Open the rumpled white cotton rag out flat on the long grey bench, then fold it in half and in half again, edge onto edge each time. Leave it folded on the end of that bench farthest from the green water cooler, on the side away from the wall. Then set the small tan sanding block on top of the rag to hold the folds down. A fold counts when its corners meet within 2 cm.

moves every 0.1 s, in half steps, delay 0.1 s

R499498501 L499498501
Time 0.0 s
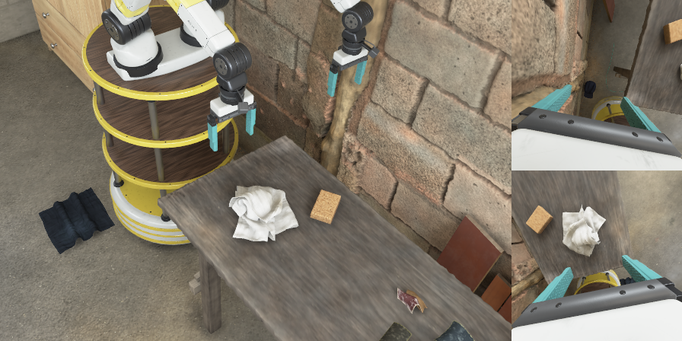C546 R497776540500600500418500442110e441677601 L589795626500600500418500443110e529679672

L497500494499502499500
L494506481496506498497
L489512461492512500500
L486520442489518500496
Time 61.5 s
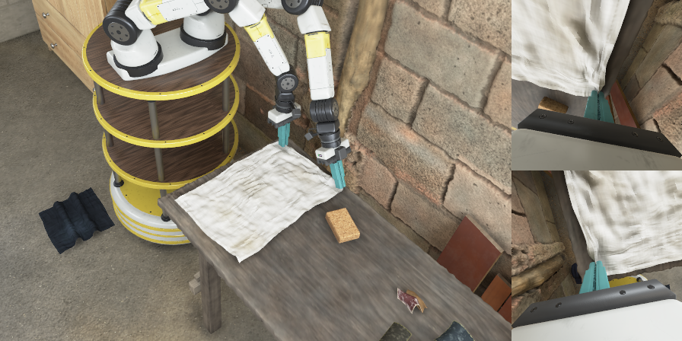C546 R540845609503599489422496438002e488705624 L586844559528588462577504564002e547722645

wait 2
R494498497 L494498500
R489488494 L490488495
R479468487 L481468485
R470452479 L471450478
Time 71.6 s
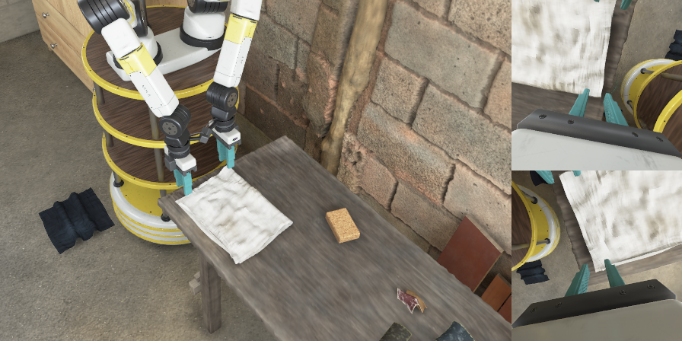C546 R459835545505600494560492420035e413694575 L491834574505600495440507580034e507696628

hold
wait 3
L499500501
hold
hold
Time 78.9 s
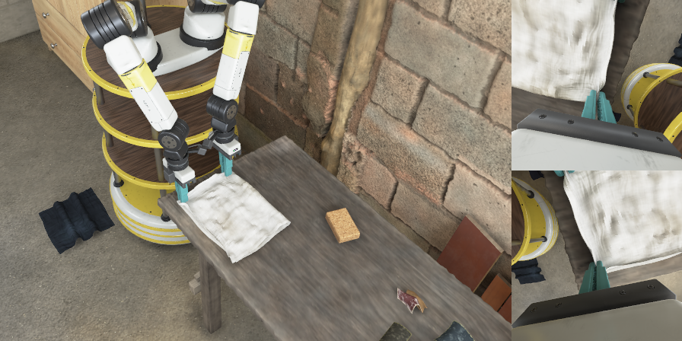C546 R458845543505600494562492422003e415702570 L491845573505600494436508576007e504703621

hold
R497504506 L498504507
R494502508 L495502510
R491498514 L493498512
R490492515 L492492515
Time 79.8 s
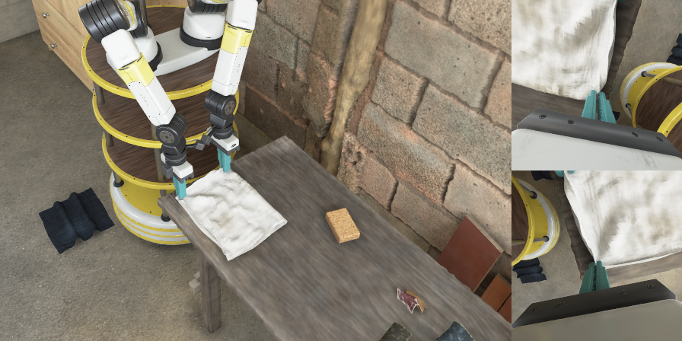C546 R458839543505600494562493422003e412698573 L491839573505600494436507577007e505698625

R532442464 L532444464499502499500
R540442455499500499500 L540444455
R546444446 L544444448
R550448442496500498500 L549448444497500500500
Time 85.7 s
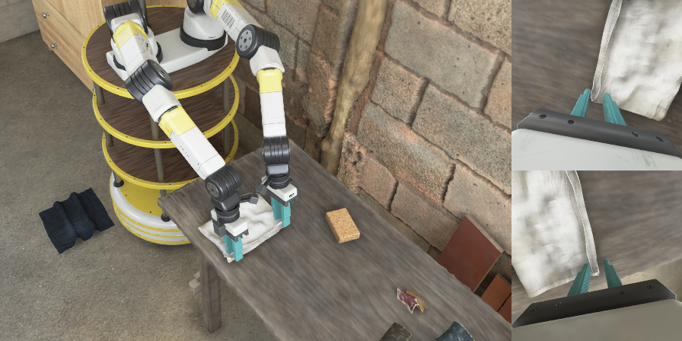C546 R501841486513598483561479424030e439743562 L538840518513598484440521577030e513743611

R507472488496500496500 L515468489490496495508
R503462503499500499500 L514458495490494498500
R502458517501500501500 L516456499491490503516
R505462528504500504500e503482503 L521464502491482505500
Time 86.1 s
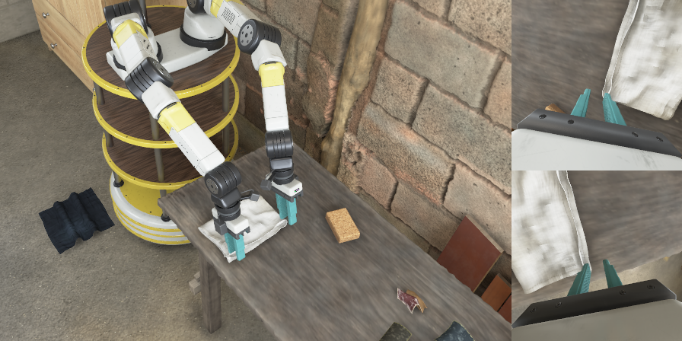C546 R503833487514598483561478424030e438739562 L542831516515596477435527571034e515737613

R505466531505500506500 L530476502488476508524
R505474528504500504500 L537486504487474509500
R503482524504500502500 L542490507487470512508
R500490514 L541494506485468514500e532514517
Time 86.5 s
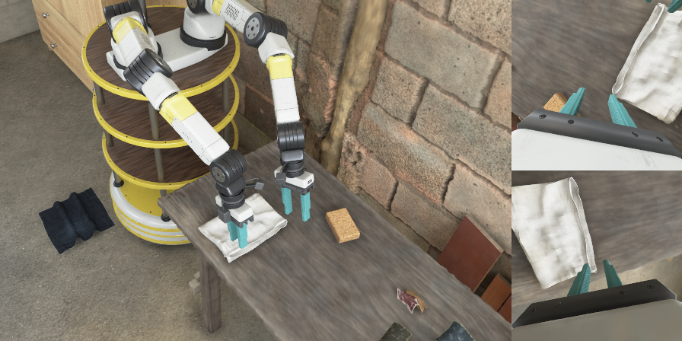C546 R504829491512598486562482423030e438734563 L549829516513595472421527555062e520734616

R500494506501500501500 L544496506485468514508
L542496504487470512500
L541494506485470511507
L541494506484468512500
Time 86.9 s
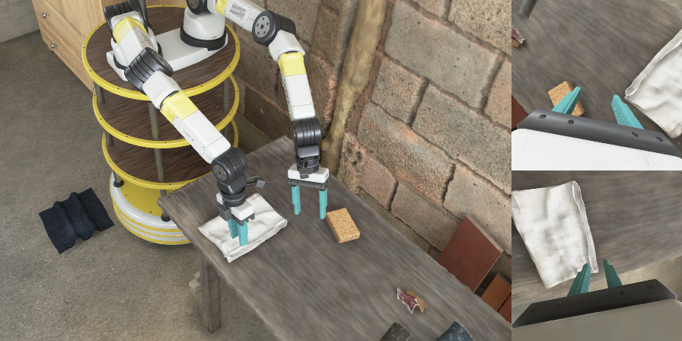C546 R504828492511598487562483423030e439734563 L558828516512593465408524532077e527735620

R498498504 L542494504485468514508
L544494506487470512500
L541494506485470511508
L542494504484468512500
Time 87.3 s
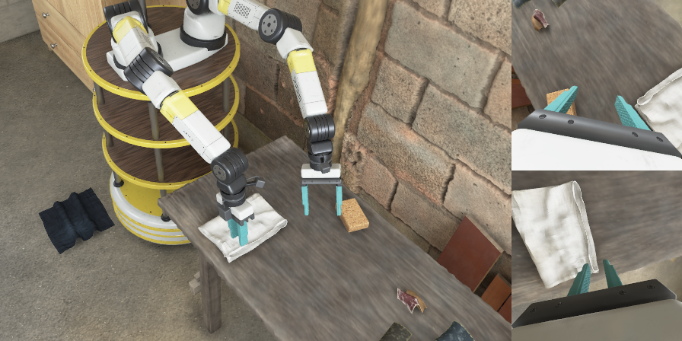C546 R504828492511598486562483423030e439734563 L568828517512590458402516506093e531735624

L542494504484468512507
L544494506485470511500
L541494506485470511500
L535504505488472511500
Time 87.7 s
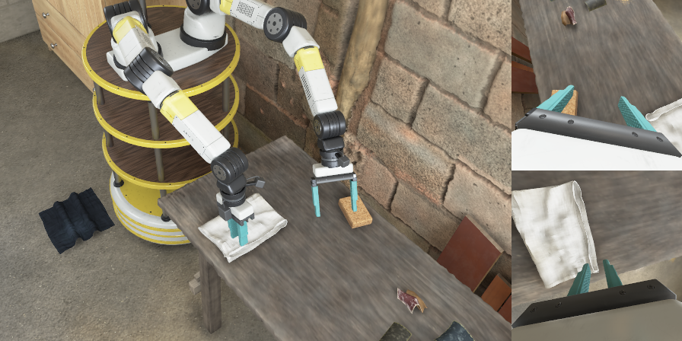C546 R504828492511598486562483423030e439734563 L578827518515586451402506481100e535735627

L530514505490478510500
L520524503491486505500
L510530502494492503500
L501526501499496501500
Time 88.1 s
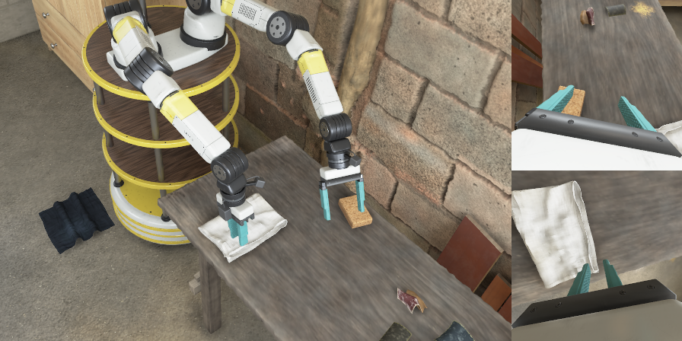C546 R504828492511598486562483423030e439734563 L583832518517584448405500469100e536740627

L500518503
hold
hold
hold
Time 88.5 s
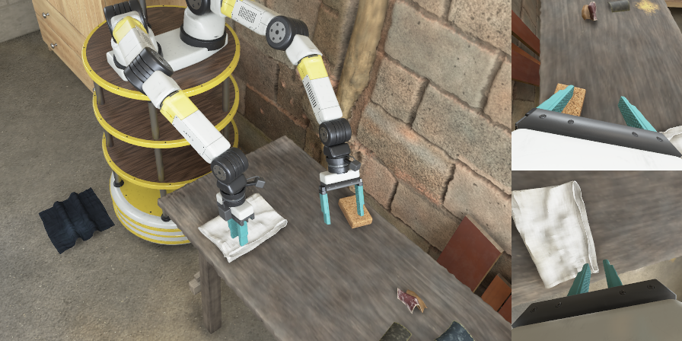C546 R504828492511598486562483423030e439734563 L583835518517584449405500468100e536742627

hold
hold
hold
L497498503
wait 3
R493504504499500499490 L505498514
R484512507499500499480 L516498526
R474520510497500497500 L528496539
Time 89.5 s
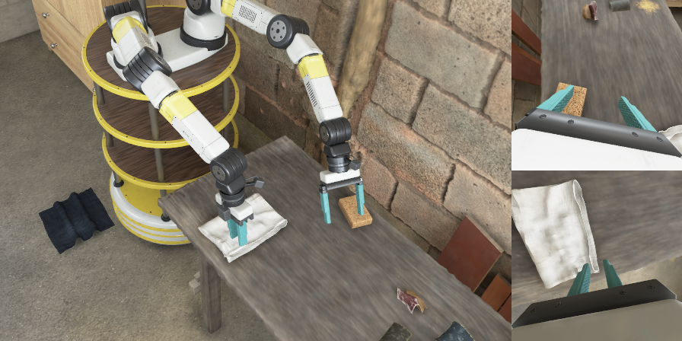C546 R502830492511598486562482423030e437733563 L585835520517584449405500468100e538741628

R470526515497500497470 L534498548
R467528514496500498500 L535496549
R468530513496500498500 L531498545
R474532510497500497500 L523498530
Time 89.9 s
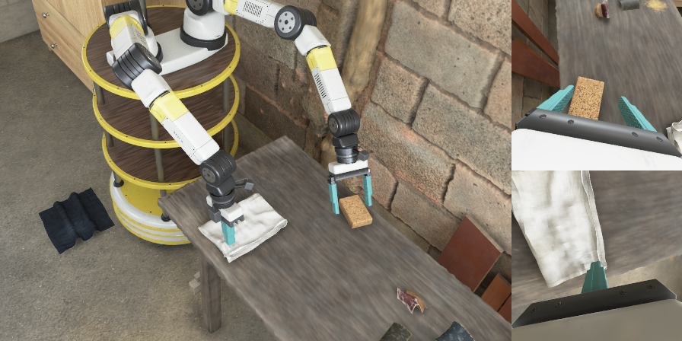C546 R495837495513598483561479424000e430729562 L592835530517584449405500468100e544737636

R483530505 L511498517
R493526498499500499500 L503498509
R502522493
R510512488
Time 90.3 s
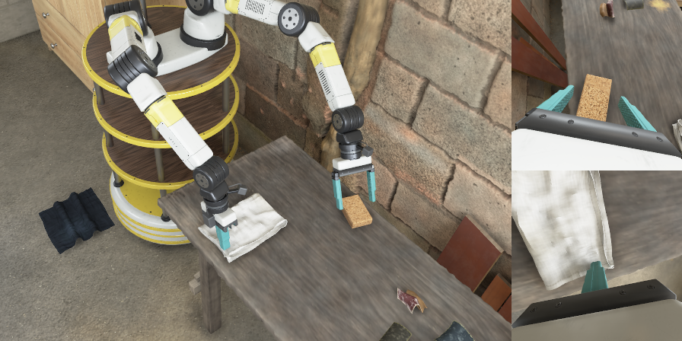C546 R494843494514597482561477424000e429733561 L594835532517584449405500469100e545737637

R516502482
R518498481
R516498482
R516498482
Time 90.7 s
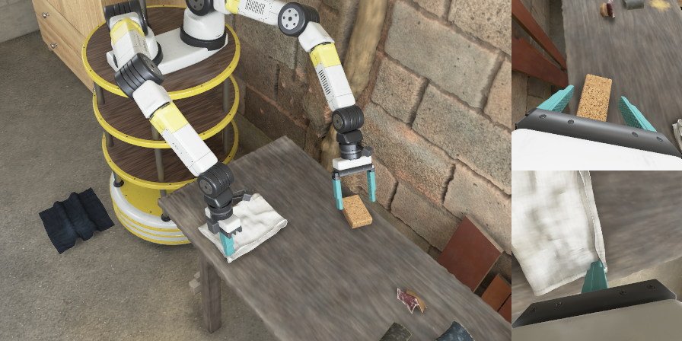C546 R497844490514597483561478424000e433739561 L594835532517584449405500468100e545737637

R516498482
R516498482
R516494482
R512486489
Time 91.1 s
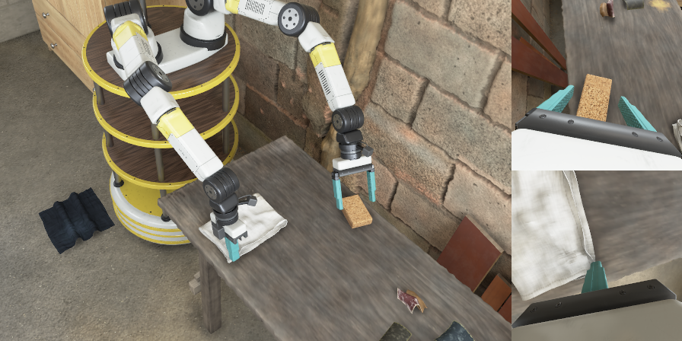C546 R502843485514597483561478424000e439746562 L594835532517584449405500468100e545737637

R508472500
R505458514
R503450530
R500446541
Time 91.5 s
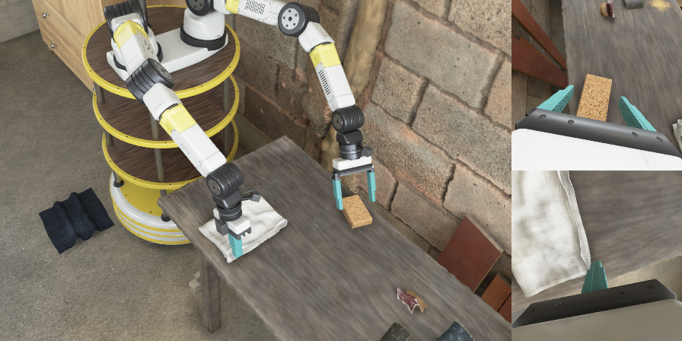C546 R503835488514597482561477424000e438738562 L594835532517584449405500469100e545737637

R500448547
R500458541e484456507
R499470531
R499484517
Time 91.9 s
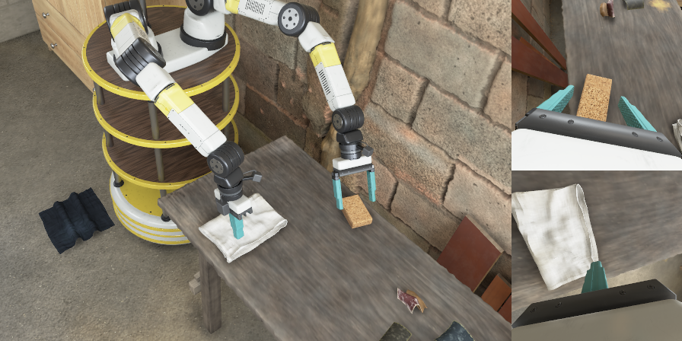C546 R503827496514597482561477424000e433725564 L594835532517584449405500469100e545737637

hold
hold
R497498503
hold
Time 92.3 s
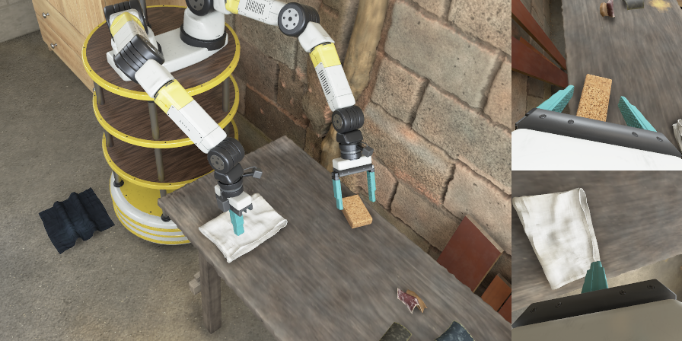C546 R503826496514597482561477424000e433725564 L594835532517584449405500469100e545737637

R497500500 L499500501
R489508488 L499510501
R478518474 L499520501
R466528458 L500526503
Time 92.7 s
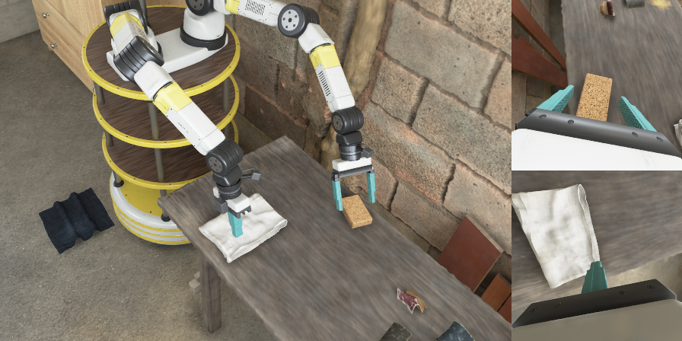C546 R501828493514597482561477424000e432728563 L594837532517584449405500469100e545739637

R458536449 L498530504
R456540448 L497524503
R462540453 L499510501
R476538471
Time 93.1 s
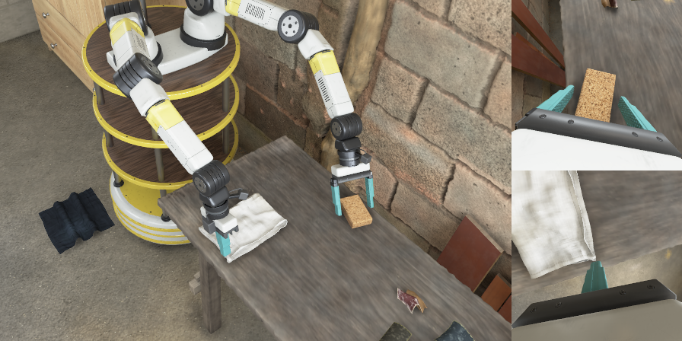C546 R492837482514597483561478424000e431740560 L594842532517584449405500468100e545743636

R489538488
R500532500
R507522507
R511510512
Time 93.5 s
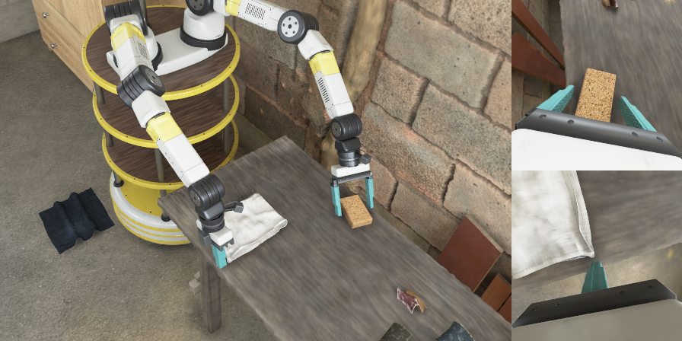C546 R492845481514597482561477424000e433747560 L594842532517584449405500468100e545743636

R514502515
R515498516
R514496515
R507492507
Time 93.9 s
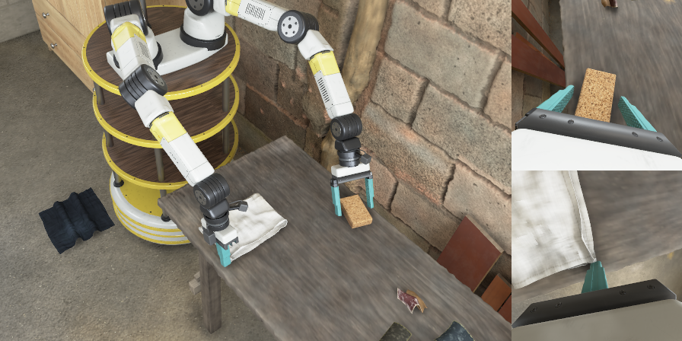C546 R495845483514597482561477424000e434746560 L594842532517584449405500468100e545743636

R500486503
R493474501
R493460504
R497444517
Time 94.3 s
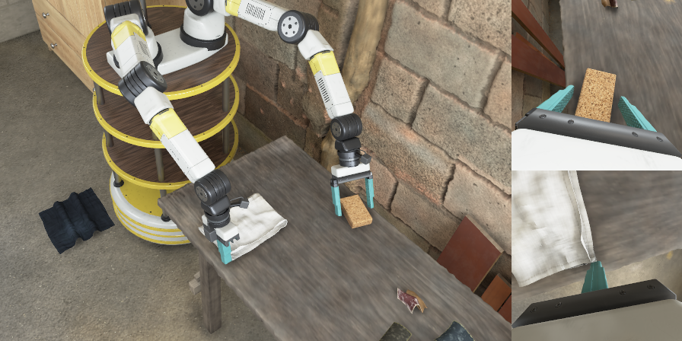C546 R495840483514597482561477424000e433741560 L594842532517584449405500468100e545743636

R500436533
R501432545
R502436555e478434512
R501448548
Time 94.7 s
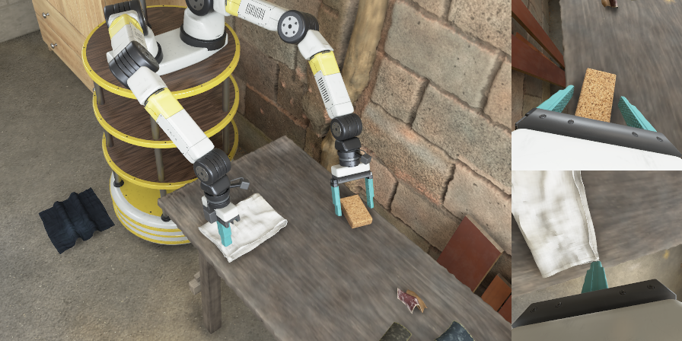C546 R495826492514597482561477424000e428724563 L594842532517584449405500468100e545743636

R500464535
R499480520
hold
hold
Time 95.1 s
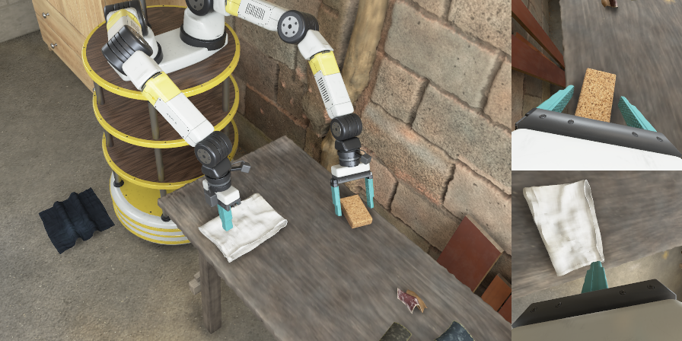C546 R495821497514597482561477424000e426718564 L594842532517584449405500469100e545743636

hold
R503516506 L499498501500500500487
R507536510 L499498501500500500473
R514560515
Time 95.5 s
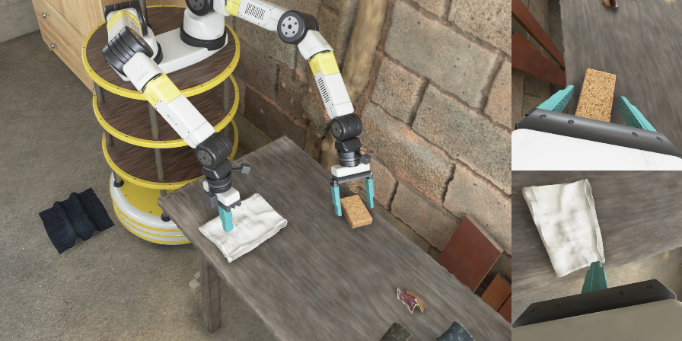C546 R496825497514597482561477424000e427720564 L594842532517584449405500468100e545743636

R516574518 L498498504499500499460
R515572513
R513558505 L500496503500500500476
R511540495
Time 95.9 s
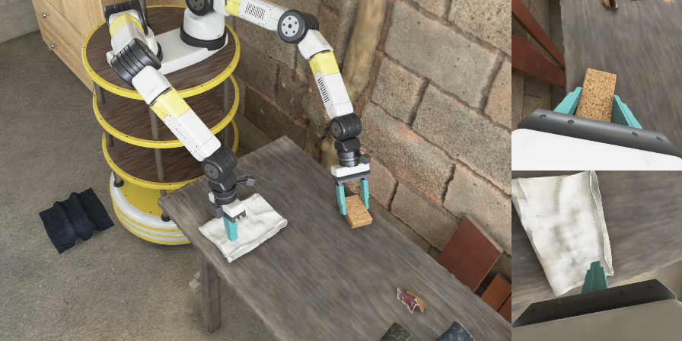C546 R500840499514597482561477424000e432729562 L594842532517584448405500469066e545742636

R512524489
R516508485 L497498503
R519500479
R518498478
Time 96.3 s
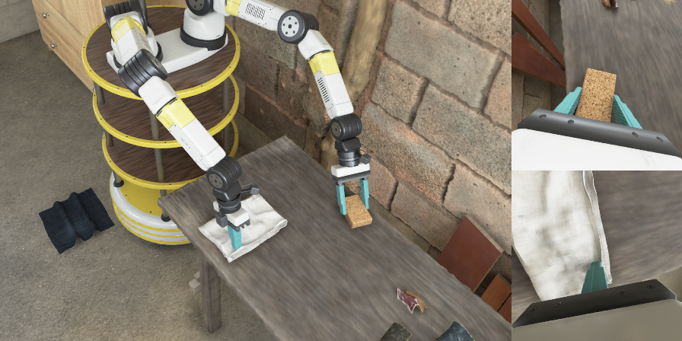C546 R503844496514597483561477424000e436736562 L594842532517584448405500468066e545742636

R518498478
R516494479
R513488482
R498474489
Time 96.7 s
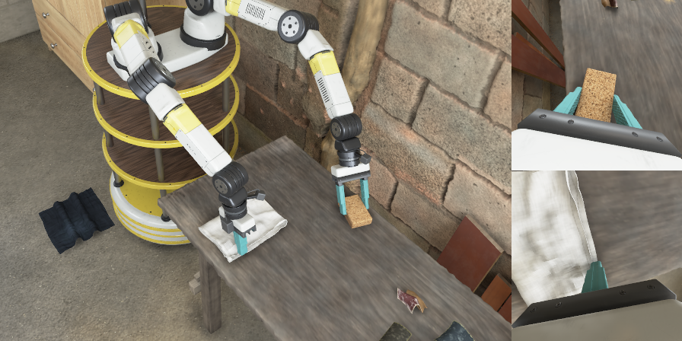C546 R507842490514597483561478424000e441743563 L594843532517584449405500469066e545742636

R482464498
R457470507
R440488518
R441506519
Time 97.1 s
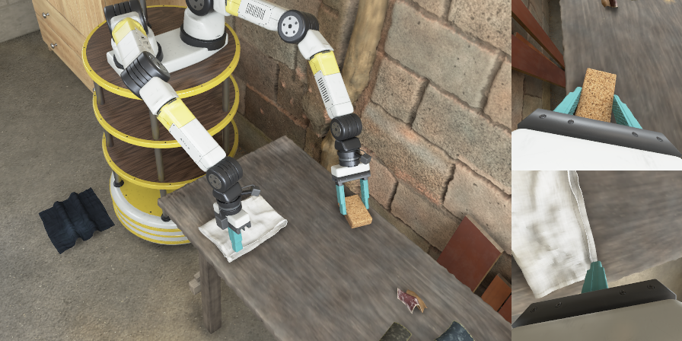C546 R499838491514597482561477424000e433734561 L594842532517584449405500469066e545742636

R454516515 L499498501
R476524506
R496526498
R510520490
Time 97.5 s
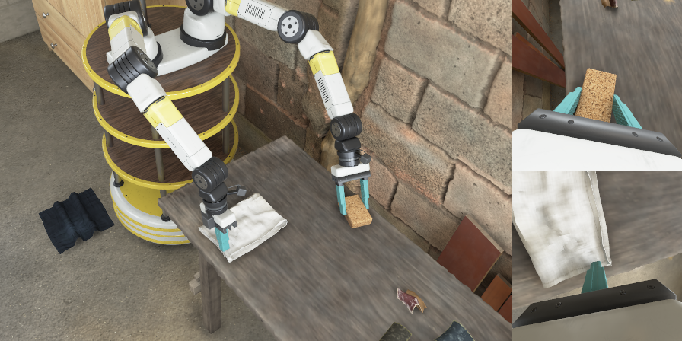C546 R493843493514597482561477424000e429733561 L594843532517584448405500468066e545743636

R516506485
R519500485
R519496485
R519498485
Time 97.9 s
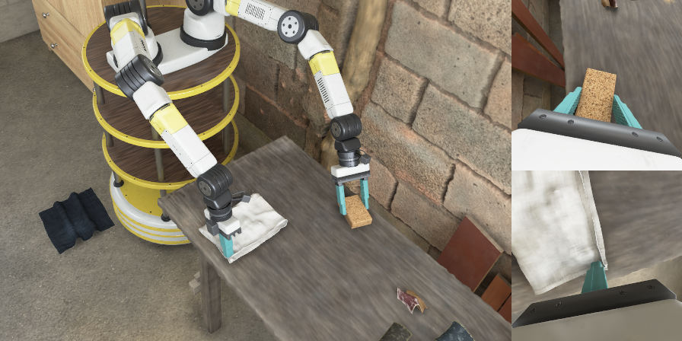C546 R497844489514597483561478424000e434740561 L594843532517584448405500469066e545742636

R519498485
R519498485
R517494486
R512482492
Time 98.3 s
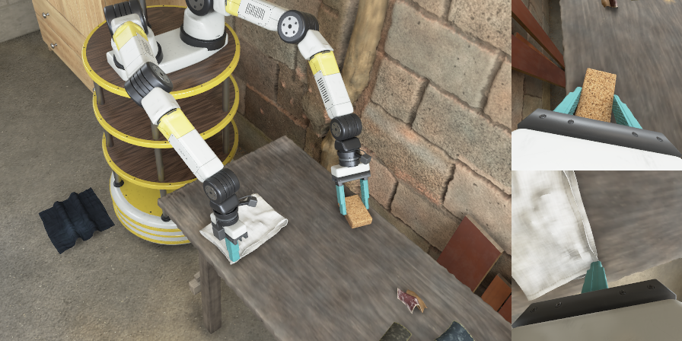C546 R502843485514597483561478424000e439746562 L594843532517584448405500468066e545742636

R507468499
R497450508
R484438521e470444498
R471428530e455428498
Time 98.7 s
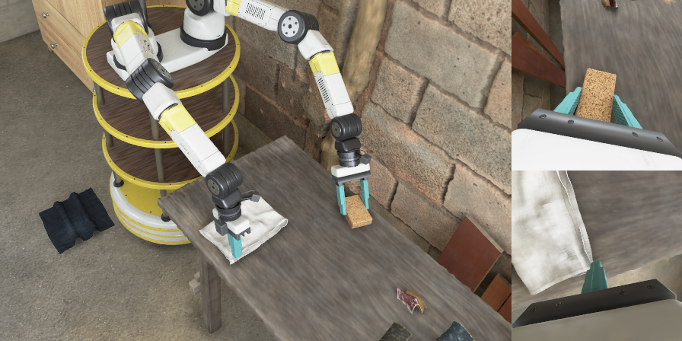C546 R501834486514597482561477424000e436738562 L594843532517584449405500469066e545742636

R468430536
R471444533
R478460523
R488478514
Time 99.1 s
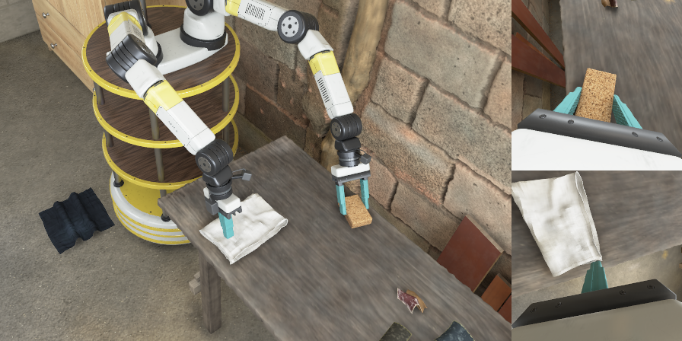C546 R495822493514597482561477424000e427722563 L594842532517584449405500469066e545743636

hold
hold
hold
R493492504501502501516 L494488503
R481486506503504500531 L487478501
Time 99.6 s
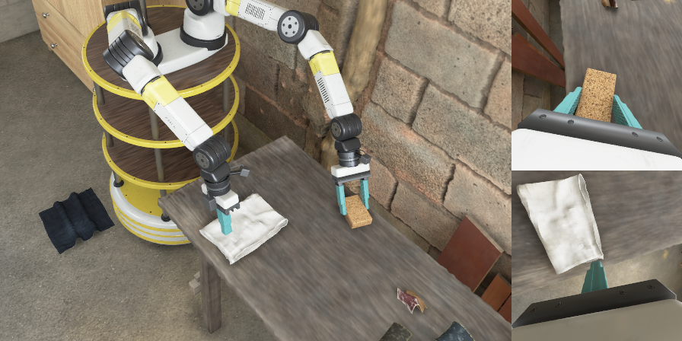C546 R495821493514597482561477424000e426721563 L594842532517584449405500469066e545742636

R464476512503508500500 L476464498
R449468515504512502540 L462452494
R437460518506516503531 L444450492500504500500
R429456520508518503525 L428458491500508500500
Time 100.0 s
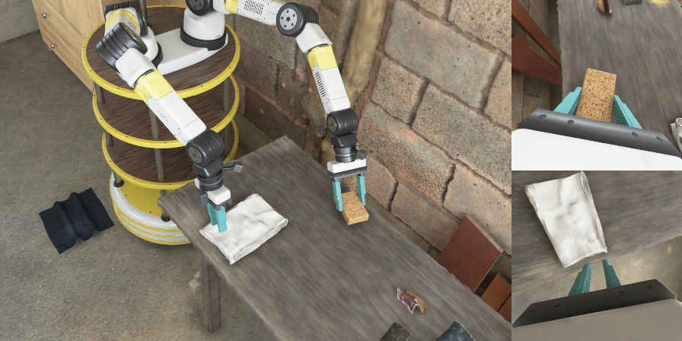C546 R486815495512598484555480419047e419712565 L587834531517584448405500469066e542730635

R426454523508516503500 L413474486500510500500
R426454523508516503515 L404486483500512500500
R427452522508518503500 L399492482500512500500
R428452523508518503500 L396496482501514501500
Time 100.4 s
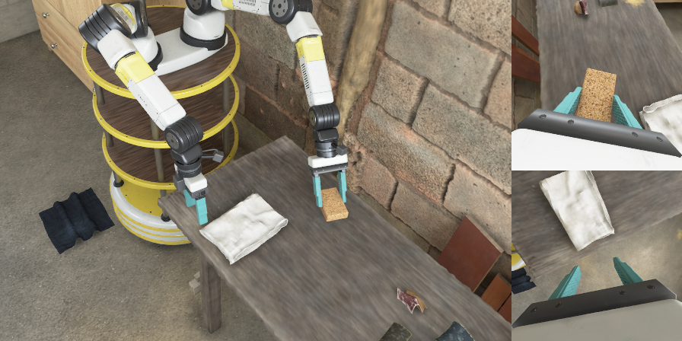C546 R470805500508599489544486411078e409702570 L568830527513584447403500477066e534720632

R434456520508516503500 L395496481500514500500
R441464519508514503500 L396496482500514500500
R457472516506510503500 L396496482500514500500
R473482512504506502500 L396496482500514500500
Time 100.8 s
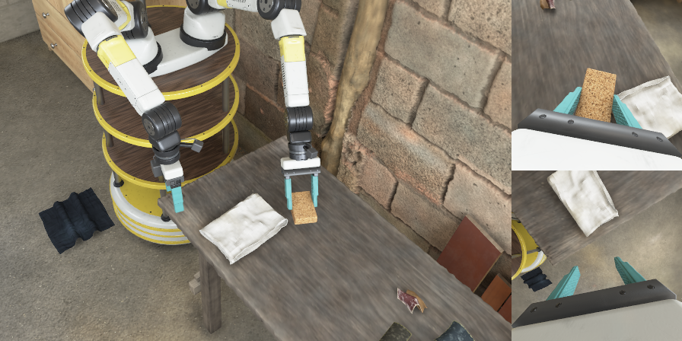C546 R456797504505600493534492406078e403695575 L545829523507584446401500487066e524715626

R487490504 L396498482500514500500
R496496501 L397498481500514500500
R500498503 L406502484499512501500
L414510487499510501500
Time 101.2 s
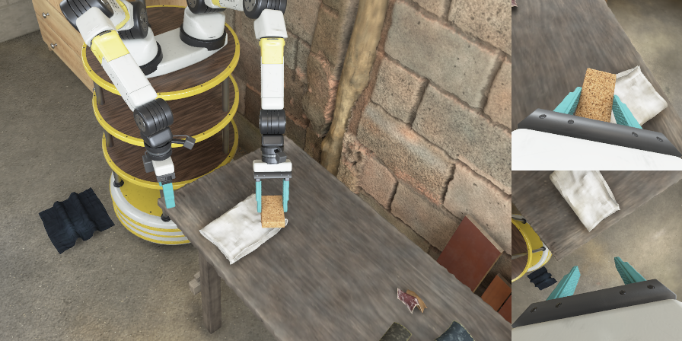C546 R453795504505600495532494406078e402695575 L522829518502584446400500497066e514713620

L430522489500506500500
L445530491500504500500
L462534494
L476532498
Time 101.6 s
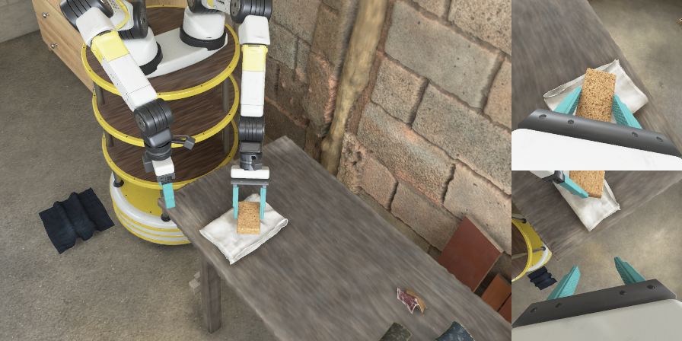C546 R453795504505600495532494406078e402695575 L508835515499584446400500502066e506716615

L486526500
L493518501
L500510503
L503504503
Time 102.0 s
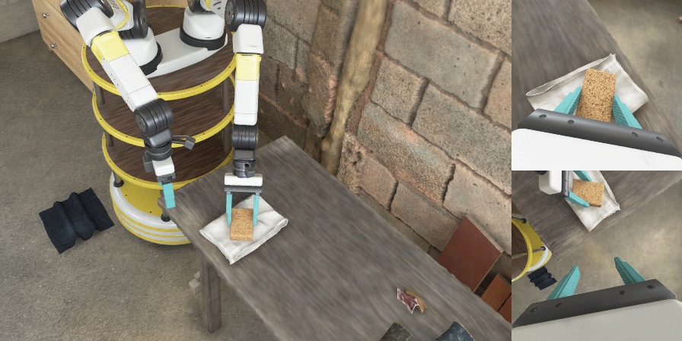C546 R453795504505600495532494406078e402695575 L505841515499584446400500502066e504719613

hold
L500498503
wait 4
L501498501
hold
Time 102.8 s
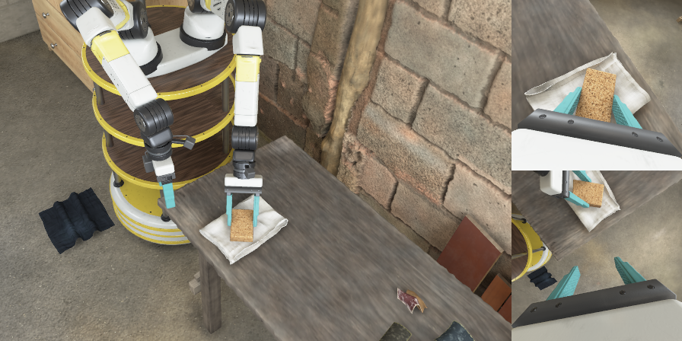C546 R453795504505600495532494406078e402695575 L505841515499584446400500502066e504719613

hold
hold
L501498504500500500519
hold
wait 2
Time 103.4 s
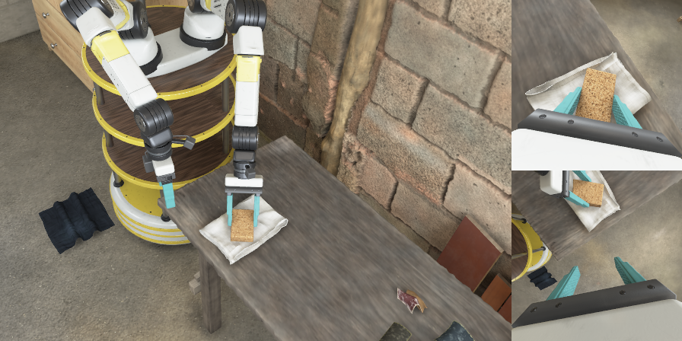C546 R453795504505600495532494406078e402695575 L505841515499584446400500502066e504719613

hold
hold
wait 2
L500490503
L500478503500500500503
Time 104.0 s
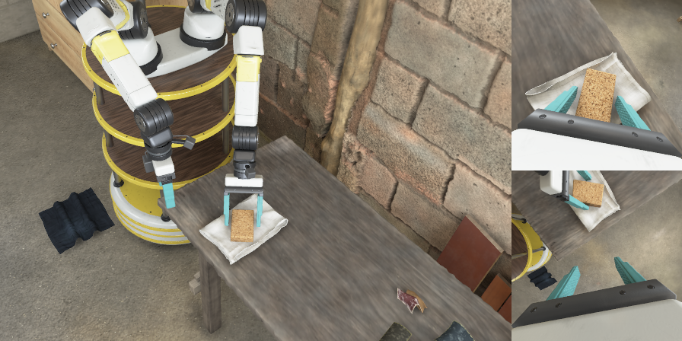C546 R453795504505600495532494406078e402695575 L505841515499584446400500502085e504719613

L500460506
L500446511500500500509
L500428514
L499412517500500500507e514444536
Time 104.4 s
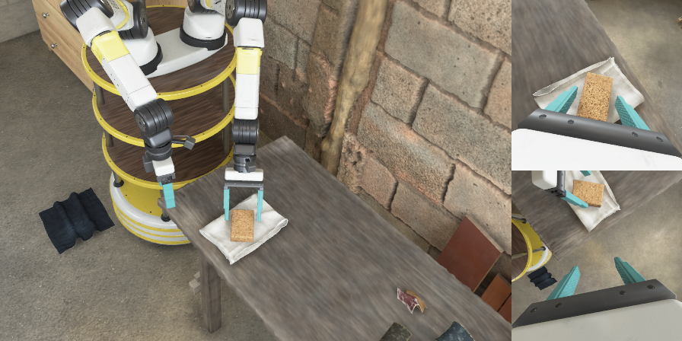C546 R453795504505600495532494406078e402695575 L505832516499584446400500502094e504710617

L499400523
L501398524
L501404524
L501418521
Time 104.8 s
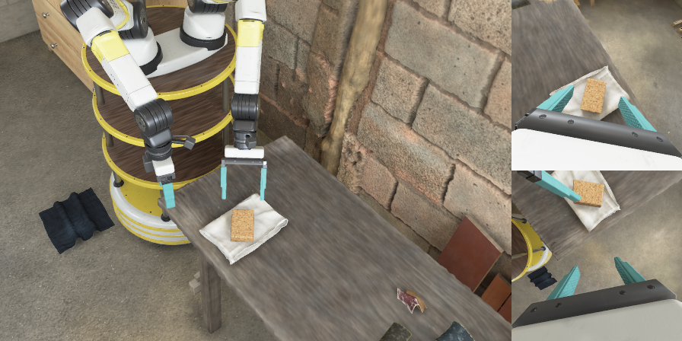C546 R453795504505600495532494406078e402695575 L505810521499584446400500502100e506695628

L500440514
L501462510
L501482507
hold
